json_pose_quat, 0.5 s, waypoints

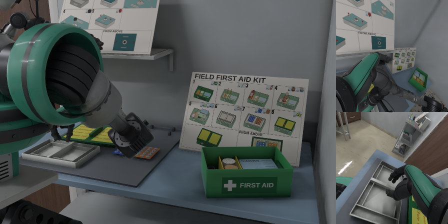R 391 133 78, -21 -1 -98, -2 100 0, 26, tips 15 26 125, 24 68 125, 7 67 125, -10 40 66, -21 39 59. L 439 35 386, -10 -83 -55, -98 17 -7, 96, tips 15 12 123, 21 -106 124, 4 -106 125, -13 -107 122, -28 -104 102. Base. Camera -470 -656 507, 87 39 -29, 41 -91 -1
{"right": {"position": [0.391, 0.133, 0.078], "rotation": [0.107, 0.009, -0.994, 0.002], "gripper": 0.026, "thumb": [0.015, 0.026, 0.125], "index": [0.024, 0.068, 0.125], "middle": [0.007, 0.067, 0.125], "ring": [-0.010, 0.040, 0.066], "little": [-0.021, 0.039, 0.059]}, "left": {"position": [0.439, 0.035, 0.386], "rotation": [0.342, 0.554, -0.684, 0.328], "gripper": 0.096, "thumb": [0.015, 0.012, 0.123], "index": [0.021, -0.106, 0.124], "middle": [0.004, -0.106, 0.125], "ring": [-0.013, -0.107, 0.122], "little": [-0.028, -0.104, 0.102]}, "base": [0.000, 0.000, 0.000]}

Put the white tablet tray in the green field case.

{"right": {"position": [0.390, 0.144, 0.060], "rotation": [0.108, 0.019, -0.994, 0.000], "gripper": 0.027, "index": [0.024, 0.068, 0.126], "middle": [0.007, 0.068, 0.126]}, "left": {"position": [0.439, 0.034, 0.386]}}
